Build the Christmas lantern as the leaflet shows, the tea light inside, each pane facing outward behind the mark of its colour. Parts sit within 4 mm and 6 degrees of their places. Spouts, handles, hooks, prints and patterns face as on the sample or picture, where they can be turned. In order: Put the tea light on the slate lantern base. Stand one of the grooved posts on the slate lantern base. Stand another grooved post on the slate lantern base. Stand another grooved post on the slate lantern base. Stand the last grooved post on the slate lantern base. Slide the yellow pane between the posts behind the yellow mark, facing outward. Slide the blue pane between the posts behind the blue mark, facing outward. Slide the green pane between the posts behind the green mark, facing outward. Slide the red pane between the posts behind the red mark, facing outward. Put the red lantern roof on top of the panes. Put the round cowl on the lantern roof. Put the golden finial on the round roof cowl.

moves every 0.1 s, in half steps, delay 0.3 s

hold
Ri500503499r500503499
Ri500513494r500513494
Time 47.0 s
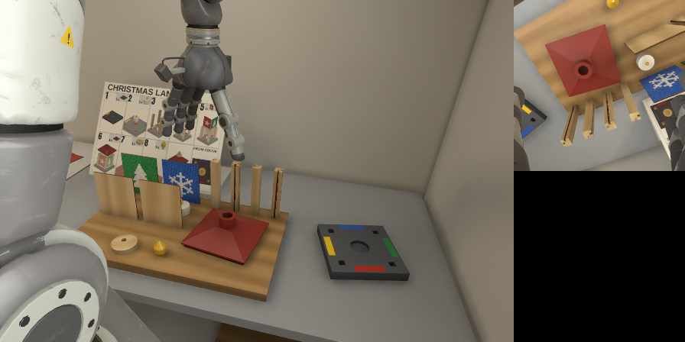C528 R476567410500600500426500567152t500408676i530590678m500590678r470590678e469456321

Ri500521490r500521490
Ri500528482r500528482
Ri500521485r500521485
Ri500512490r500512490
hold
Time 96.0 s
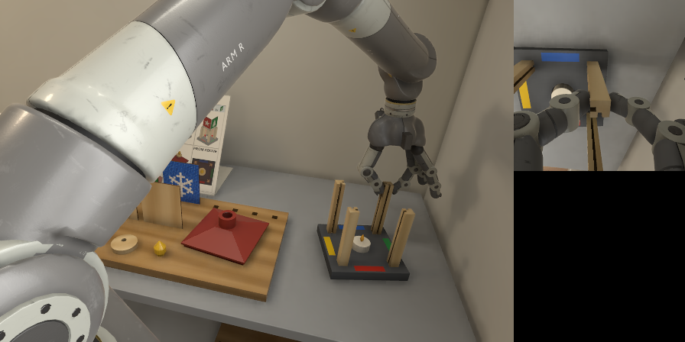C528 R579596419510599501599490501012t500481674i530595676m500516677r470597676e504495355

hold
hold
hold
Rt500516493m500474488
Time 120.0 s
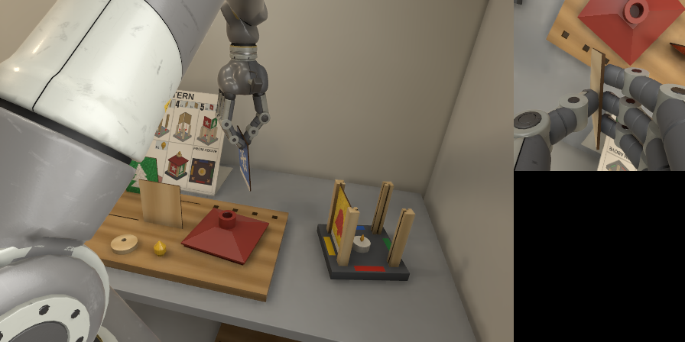C528 R496577439502600496403500475000t500489676i530510678m500509678r470509678e493478347

R551482490503536502500
R549482491503536502500
R547482490503536502500
R547480490501536503500
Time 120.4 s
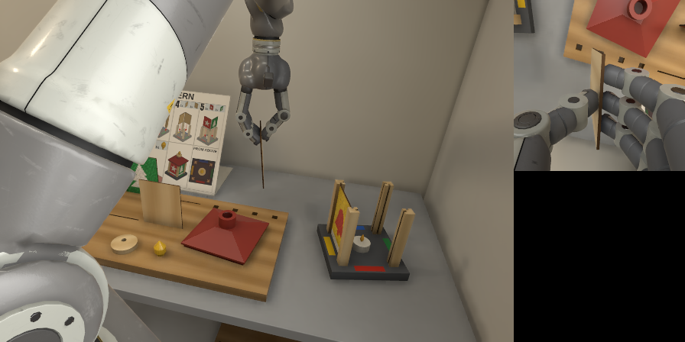C528 R507573436499600498400499503000t500489676i530510678m500509678r470509678e496477344

R551480490501536503500
R549482491502536504500
R549482491502536504500
R550482489501536503500
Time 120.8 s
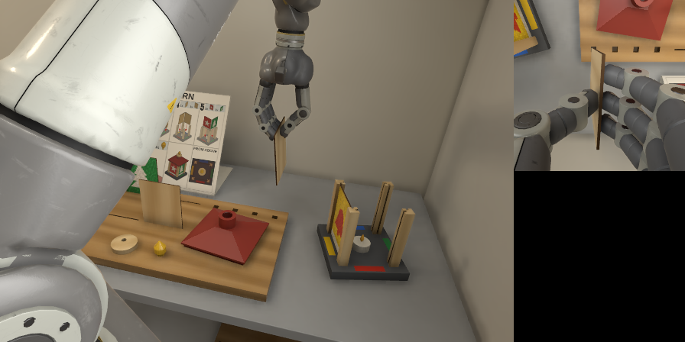C528 R517568434497600500405497531000t500489676i530510678m500509678r470509678e499476341

R547484490501536503500
R549482491502536504500
R549480491501536506500
R550482489500536504500
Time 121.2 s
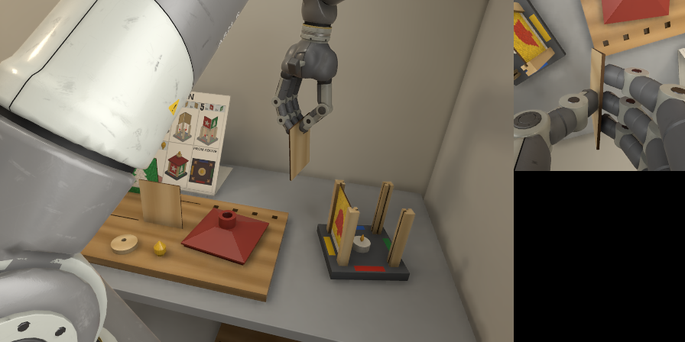C528 R528564432494600502417494556000t500489676i530510678m500509678r470509678e501476339

R549484491500534504500
R547482490500534504500
R550482489500536504500
R549482491501536506500
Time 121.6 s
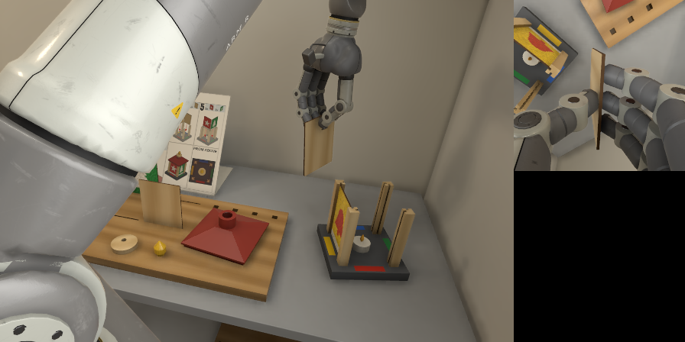C528 R539560430492600505436491577000t500489676i530510678m500509678r470509678e504477338

R546484492501534506500
R528490494501520503500
R508498498499506502500
hold
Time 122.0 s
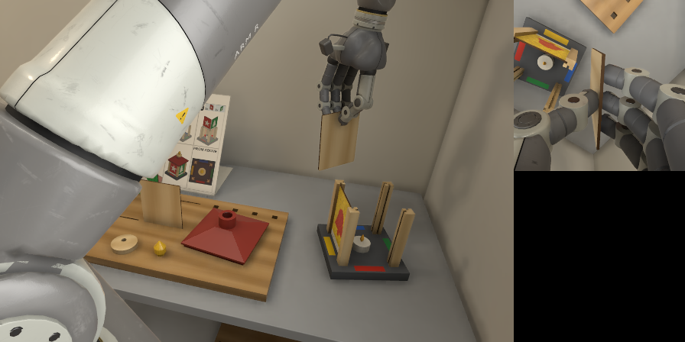C528 R550556428490599507460489591000t500489676i530510678m500509678r470509678e508480338

hold
R522492495499516502500
R543486492500532504500
R551488490498536506500
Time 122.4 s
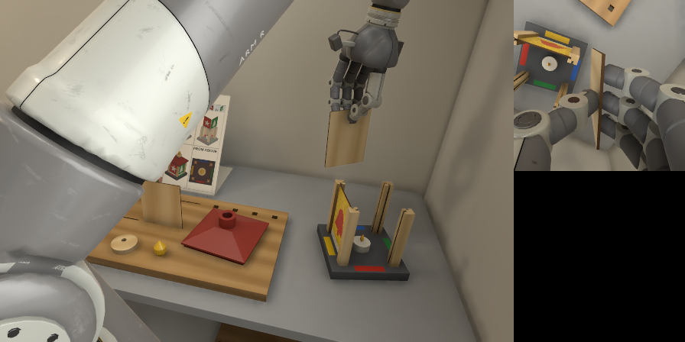C528 R553555428489599508468489594000t500489676i530510678m500509678r470509678e509481338

R548494488498534506500
R533506493500524504500
R519518496501514503500
R508514498499506502500
